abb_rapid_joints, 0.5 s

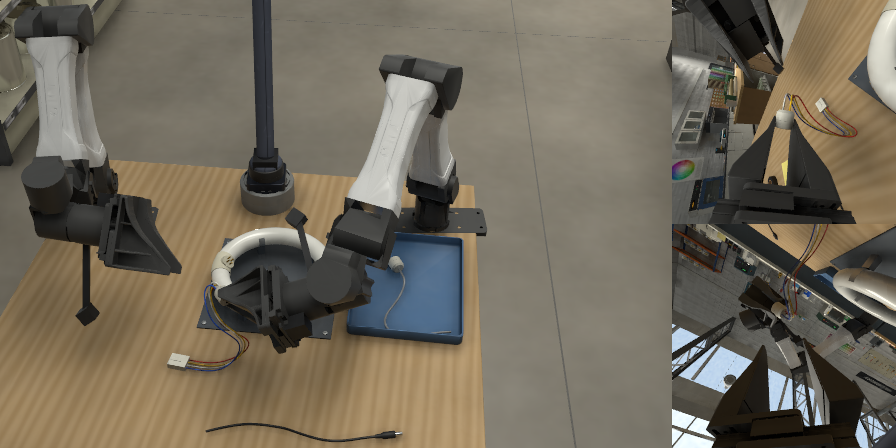R joints 6 -12 155 -47 17 -48, 352 -113 156, 19 98 -3, -74 12 -66, 48. L joints 24 21 107 3 33 62, 389 -24 140, 4 -93 -36, -16 35 -92, 21. Camera 1159 113 933, -76 1 -65, 1 100 1
T_ROB_R: MoveAbsJ [6.4,-12.1,155.3,-46.6,17.3,-47.8], vmax, fine, tool0;
T_ROB_R: g_MoveTo 48.0;
T_ROB_L: MoveAbsJ [23.8,21.4,107.1,3.0,33.0,61.6], vmax, fine, tool0;
T_ROB_L: g_MoveTo 20.9;

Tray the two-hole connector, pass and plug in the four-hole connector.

T_ROB_R: MoveAbsJ [3.5,-5.8,146.2,-43.8,14.7,9.0], vmax, fine, tool0;
T_ROB_R: g_MoveTo 48.1;
T_ROB_L: MoveAbsJ [26.5,12.6,118.2,-8.6,47.1,69.2], vmax, fine, tool0;
T_ROB_L: g_MoveTo 10.9;
